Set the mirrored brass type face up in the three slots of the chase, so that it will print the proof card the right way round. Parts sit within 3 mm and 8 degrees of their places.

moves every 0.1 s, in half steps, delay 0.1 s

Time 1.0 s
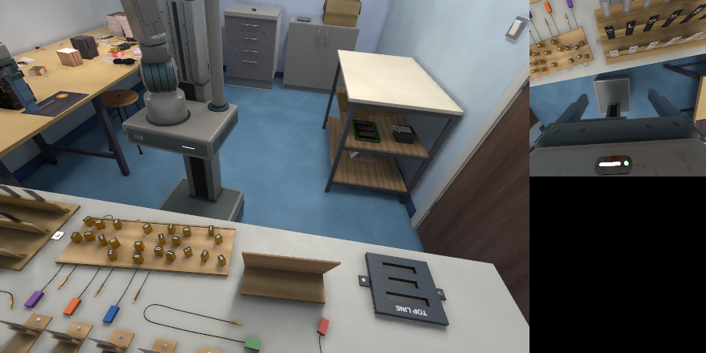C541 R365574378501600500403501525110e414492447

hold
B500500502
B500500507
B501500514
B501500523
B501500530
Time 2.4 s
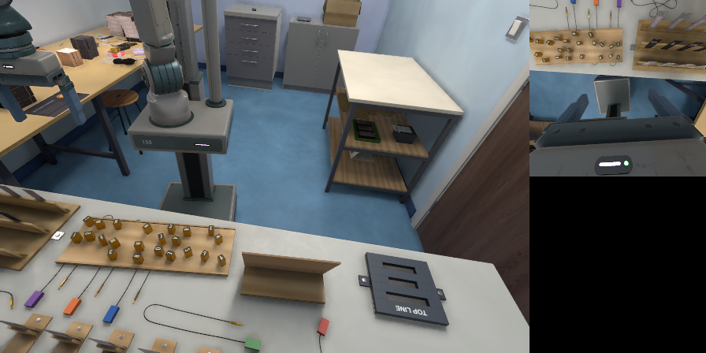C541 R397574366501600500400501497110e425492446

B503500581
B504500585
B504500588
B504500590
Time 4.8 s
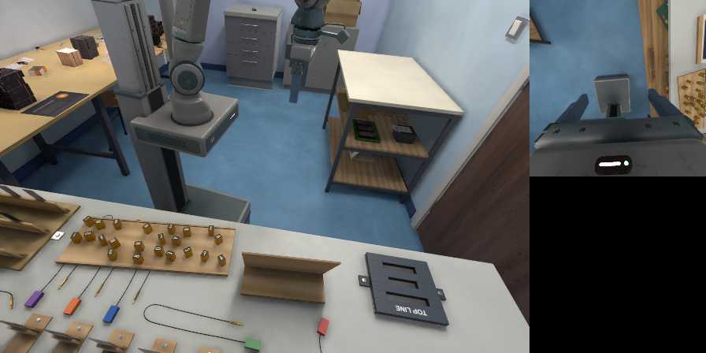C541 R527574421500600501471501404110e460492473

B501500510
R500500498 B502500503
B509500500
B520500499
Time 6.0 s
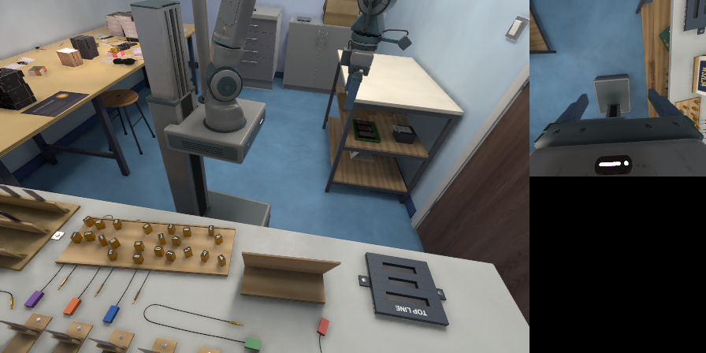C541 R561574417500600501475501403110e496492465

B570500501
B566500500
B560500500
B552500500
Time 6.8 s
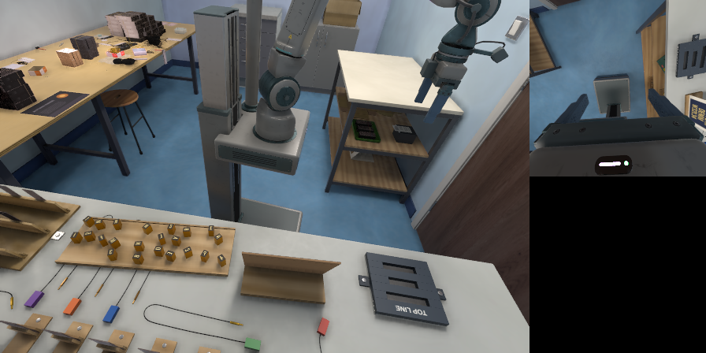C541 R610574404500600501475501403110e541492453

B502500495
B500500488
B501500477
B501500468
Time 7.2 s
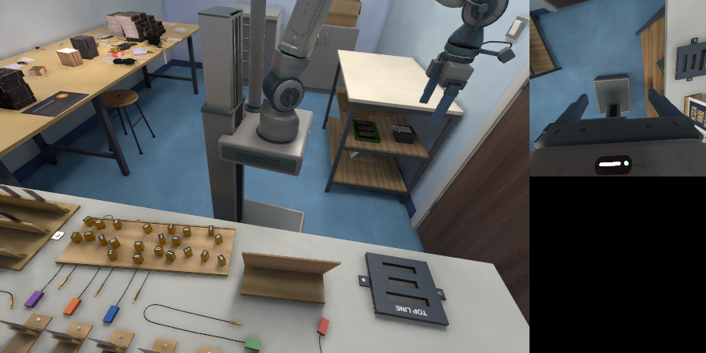C541 R612574403500600501474501403110e544492452

B502500459
R498500498 B503500453
B504500446
B503500439
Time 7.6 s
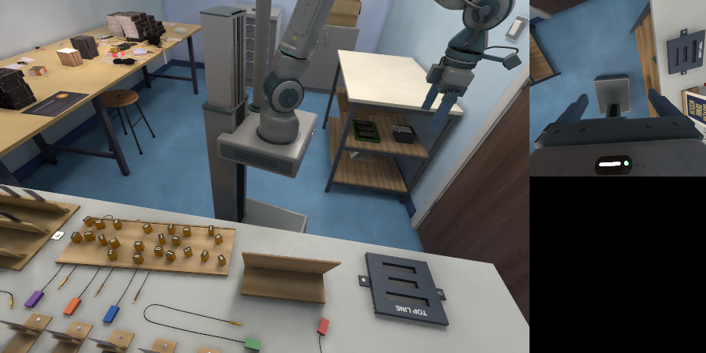C541 R607574394500600501466501406110e544492448

B503500433
B504500427
B505500422
R500500498 B505500418
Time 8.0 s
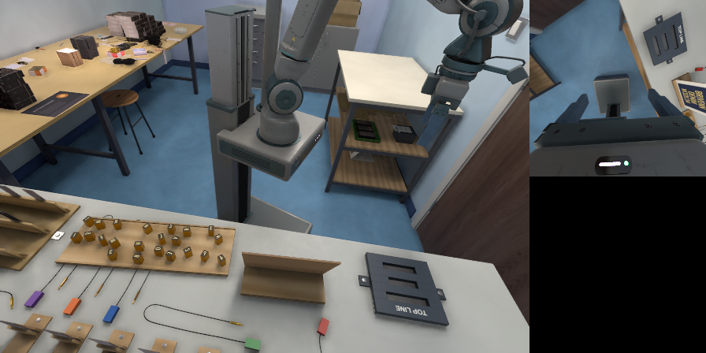C541 R594574374500600501448501414110e543492441

B504500414
B504500412
B505500409
B505500409
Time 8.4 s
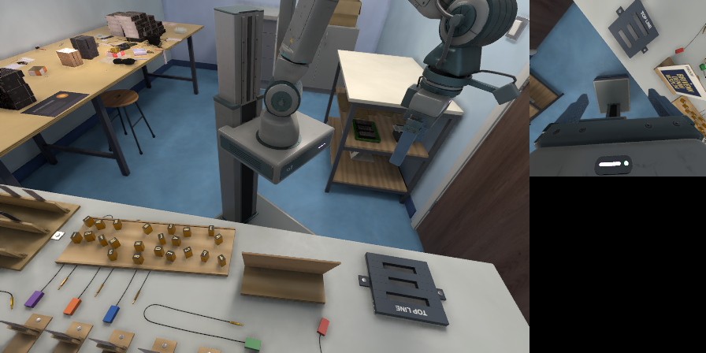C541 R575574355500600501430501429110e540492432

B505500409
B505500410
B505500412
B505500414
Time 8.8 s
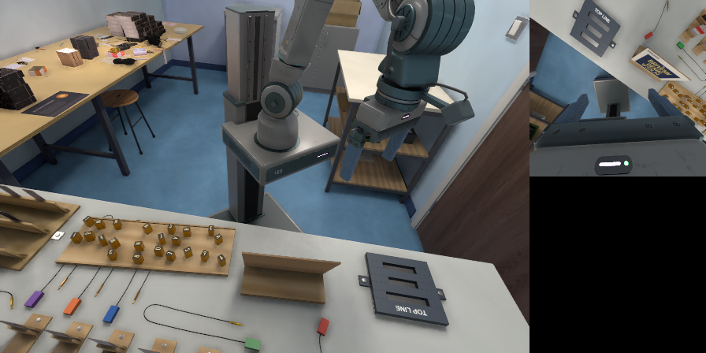C541 R549574340500600501414501449110e535492423

B504500418
B504500423
B504500429
B504500435
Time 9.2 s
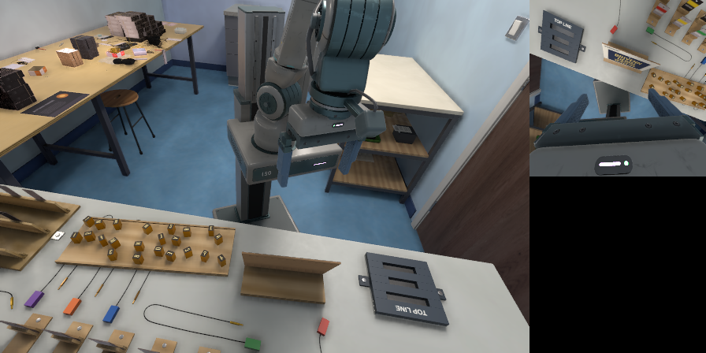C541 R523574332501600501405501469110e528492417

B503500441
B503500449
R502500501 B503500457
B502500466
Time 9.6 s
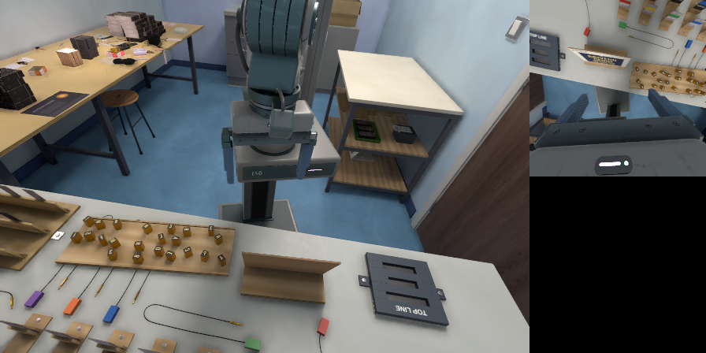C541 R505574331501600500401501484110e522492413

R503500499 B501500473
B501500482
R503500499 B501500491
hold
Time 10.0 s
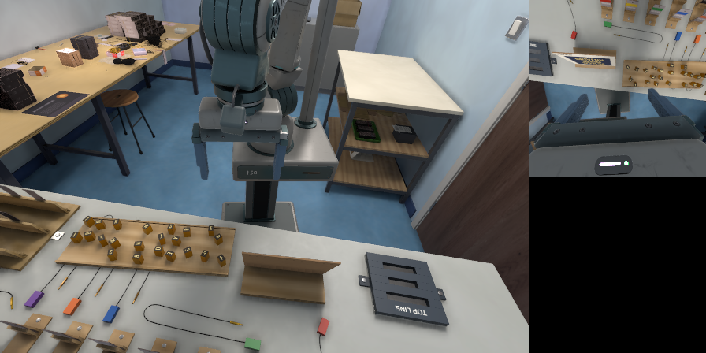C541 R494574331501600500400501494110e520492412

hold
hold
hold
B500500500 E496501
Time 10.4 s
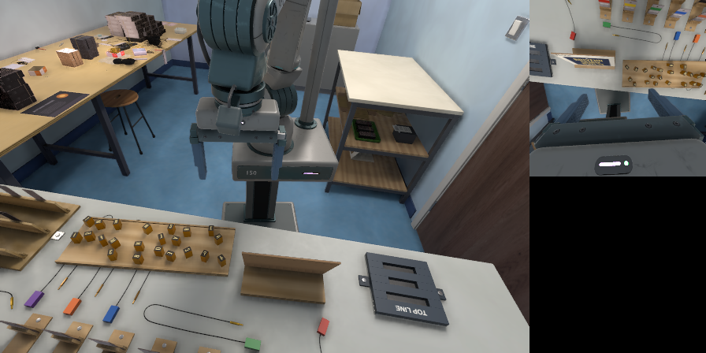C541 R494574331501600500400501495110e519492411

E478506
E447514
E411524
E381532
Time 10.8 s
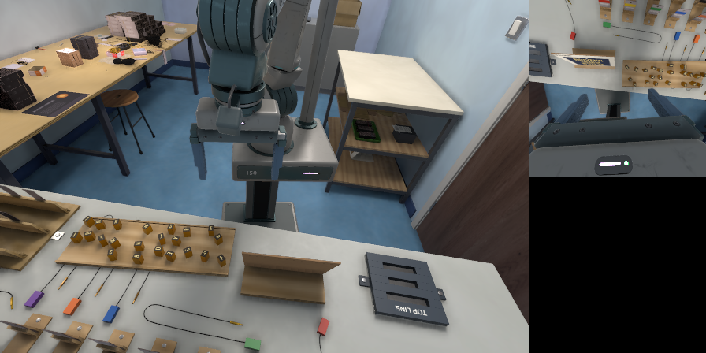C541 R494574331501600500400501495110e519492411

E363537
E362537
E377533
E407525
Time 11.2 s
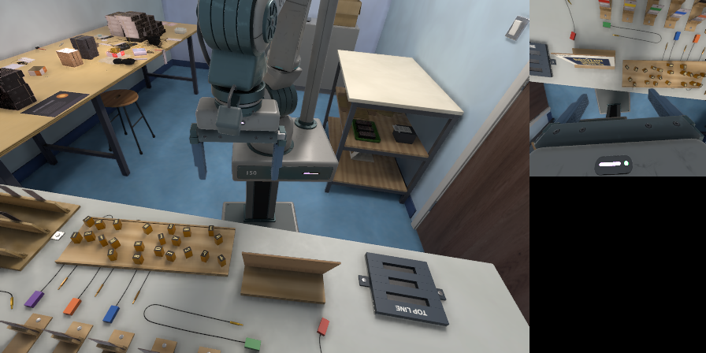C541 R494574331501600500400501495110e519492411

E444515
hold
hold
hold
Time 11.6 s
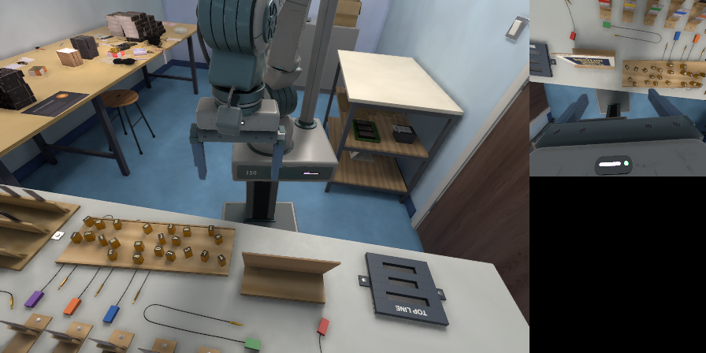C541 R493574331501600500400501495110e519492411

hold
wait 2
R490508506500500500460
R477522512500500500460
R455550523500498500460
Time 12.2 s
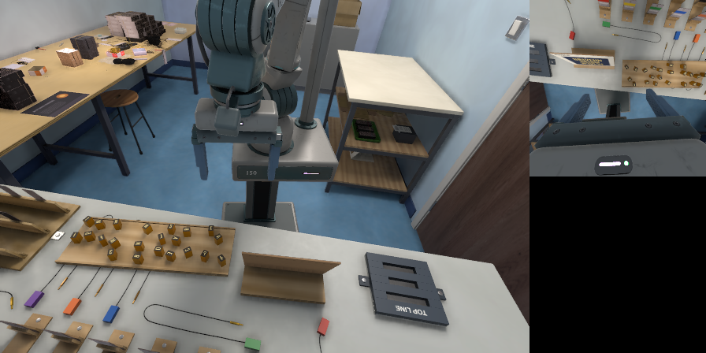C541 R492575332501600500400501495087e519492411

R441576529500498500460
R430598535500498500463
R425610538
R426618540501498502500
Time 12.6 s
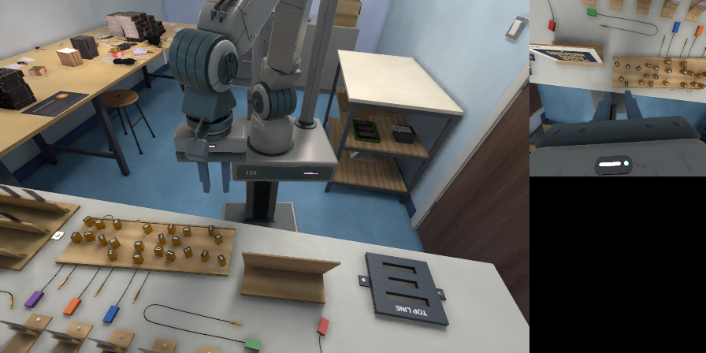C541 R480591338501600500400501493025e518493408

R427618539
R430616535498496501500e480534420
R436612533
R447598529
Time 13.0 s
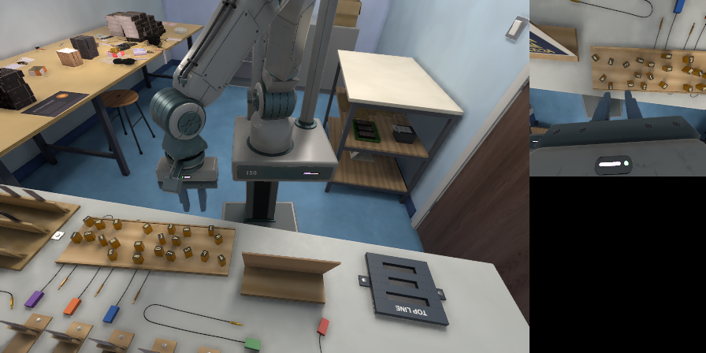C541 R466615345501600500400501492025e516498393

R459580521501498502500
R475554513
R488534507
R495514504
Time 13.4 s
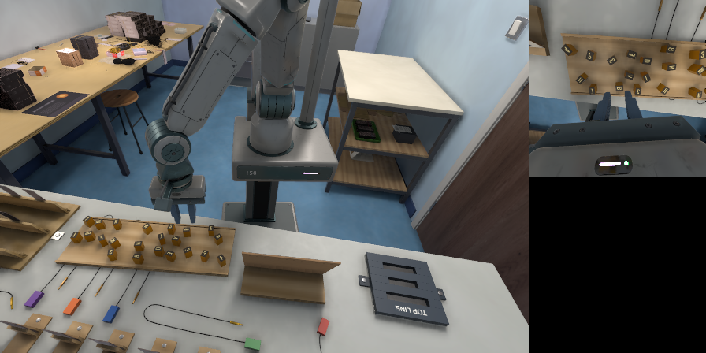C541 R459629349500600500400500491025e509505381

hold
hold
R500500500
R500500500
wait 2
R499514498
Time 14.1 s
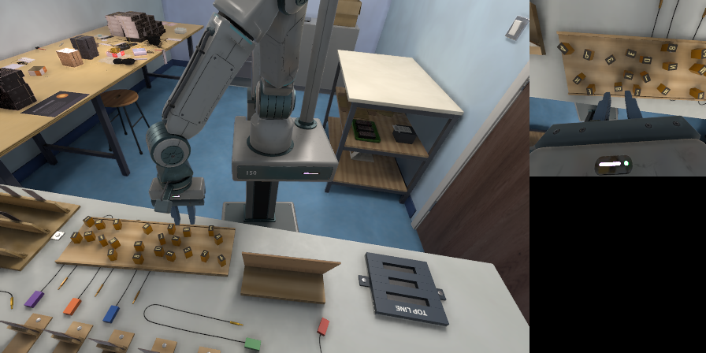C541 R458631349500600500400500491025e508506380

R497530497
R497536497
R499532498
R500526500
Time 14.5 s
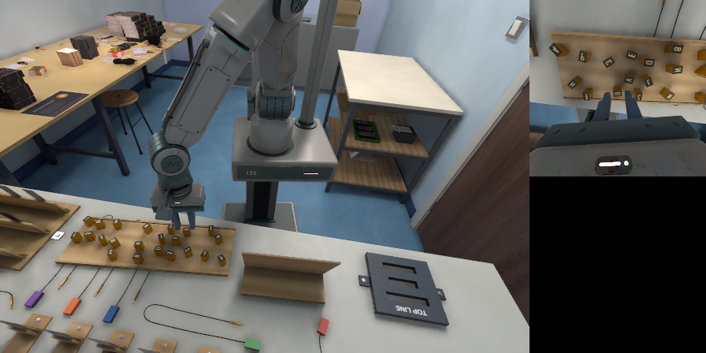C541 R458636349500600500400500491025e506508377

R500524500
R500518500
R500512500
hold
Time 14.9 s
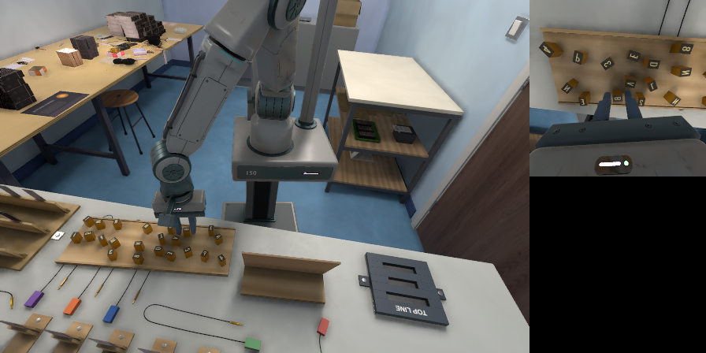C541 R458640349500600500400500491025e504511374

hold
R500500500
R500500500499500498475
hold
hold
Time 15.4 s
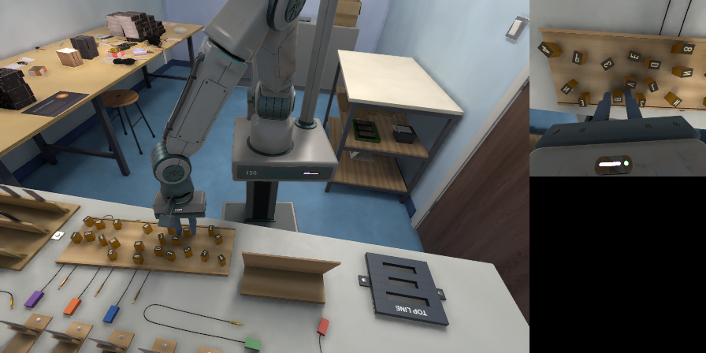C541 R458641349500600500400500491017e503511374

hold
hold
hold
R500488500
R500476500
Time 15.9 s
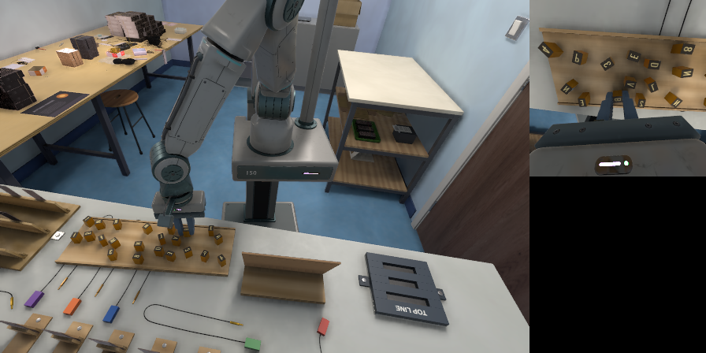C541 R458641349501600500400501491016e503511374

R500462500e523482519
R503456501
R514464498500504500500
R531478496500512500500
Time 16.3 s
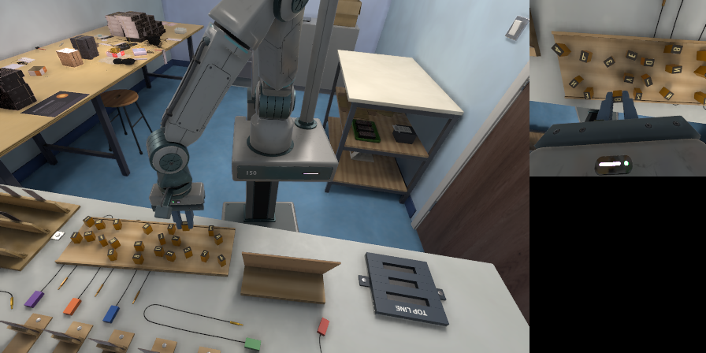C541 R458634349501600500400501491016e506508378

R564488493499526498500
R596488491500538496500
R619486489500546496500
R631488487500550496500e578486532
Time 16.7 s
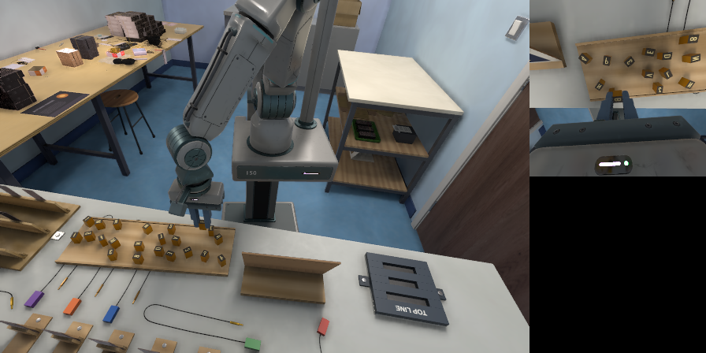C541 R472630348502600499401502511016e514505382

R635492485498552494500e580490536
R637496486498554494500
R635496485498554494500
R636496483498554494500
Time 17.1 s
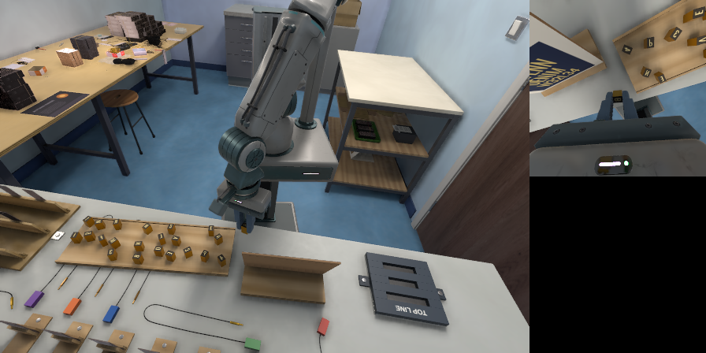C541 R496629345504600498409505541016e530503389

R633498477496552495500
R634500474496552495500e576512531
R632500469494554496500e581518529
R631500465494554496500e585526527
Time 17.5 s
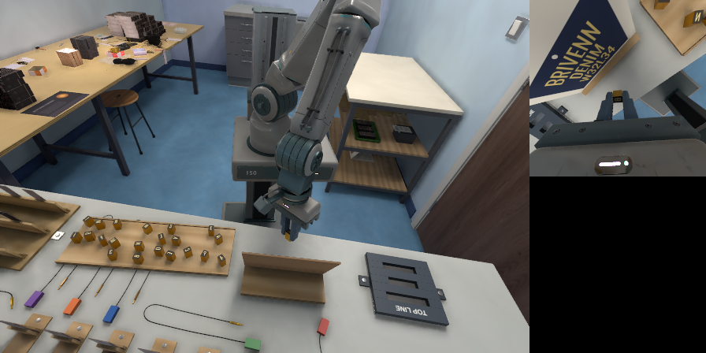C541 R526629340505600494433508574016e545503396

R628502460494554496500e586536525
R626504454494552496500e590548523
R623506447494552496500e592558518
R618508440494552496500e592568512
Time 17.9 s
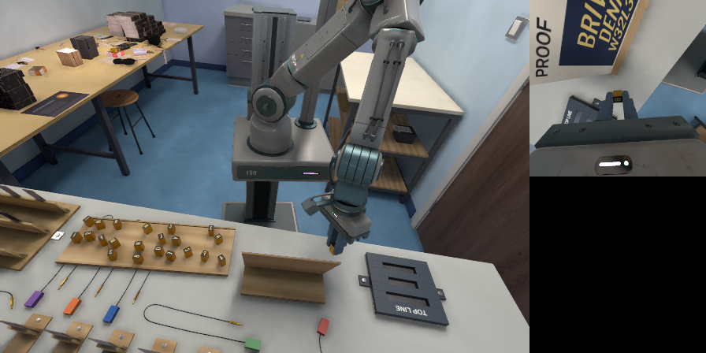C541 R552629332503599488465512593016e563511401

R611510432495552498500
R601510430495550498500
R584512437496544500500
R563512448496534500500
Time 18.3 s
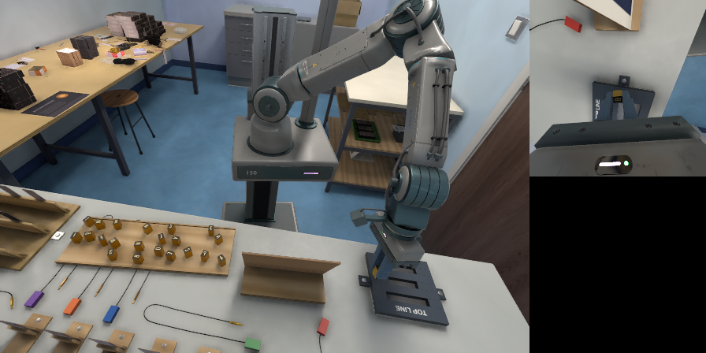C541 R573631319500599485499515599016e580526402

R541510463496524500500
R522508476497514499500
R510504487
R502502495499502498500
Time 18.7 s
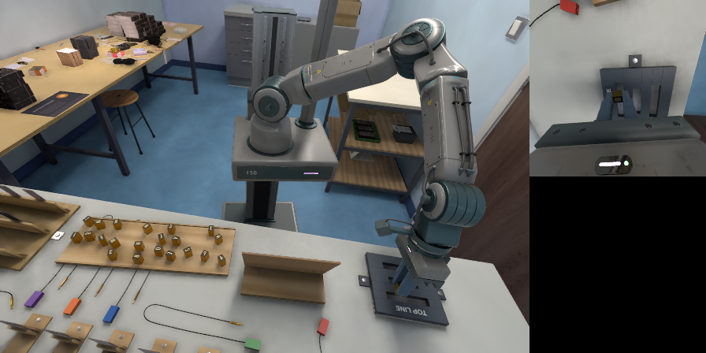C541 R581633312497599483514517598016e587536400

hold
hold
hold
R493510503500502500500
R489520505
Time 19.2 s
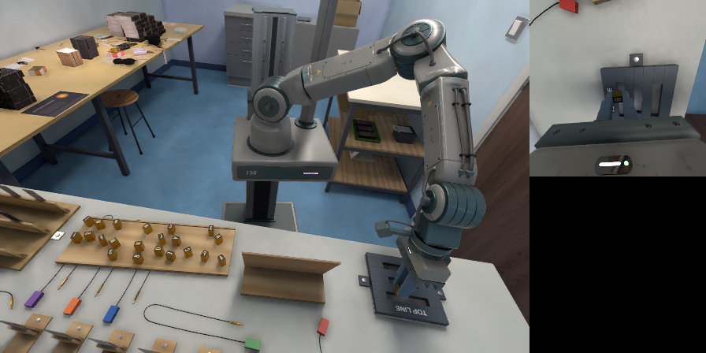C541 R581633311497598483515517597016e587536400

R489524505500502500500
R494520502
R495512504
R498508505502500499500
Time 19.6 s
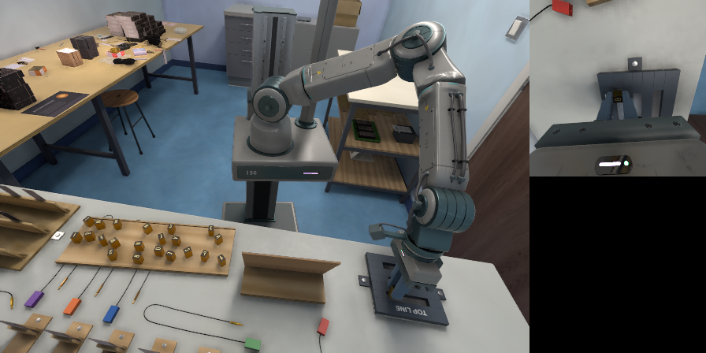C541 R580637312497598483516517597016e587537399

R497506503510500498500
R496508502520500496500
R496514500524500496500
R496514500523500497500
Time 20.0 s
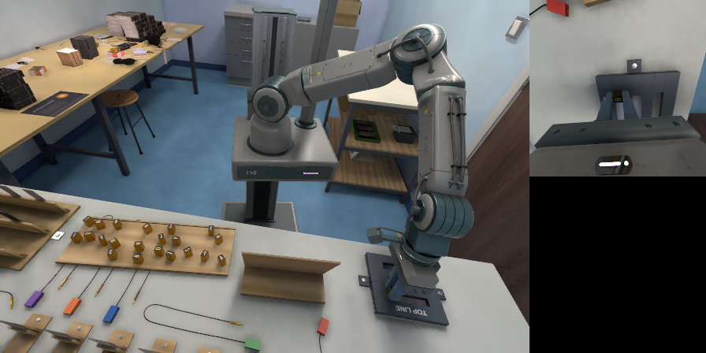C541 R579639312498599489516511598016e586538395

R496512502514500498500
R496508502508500499500
hold
hold
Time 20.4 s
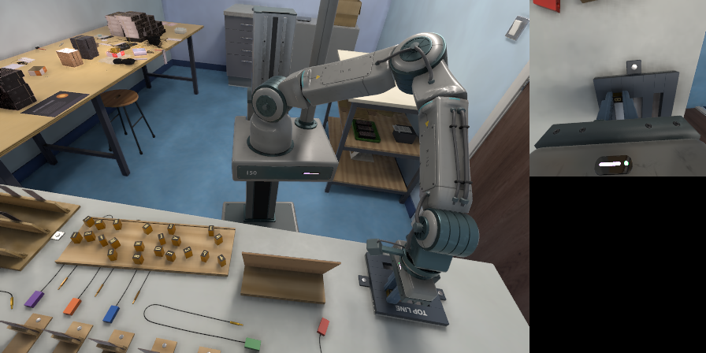C541 R579641312501600499516501599016e584540389

R498502501501500502510
R498500501501500502509
hold
hold
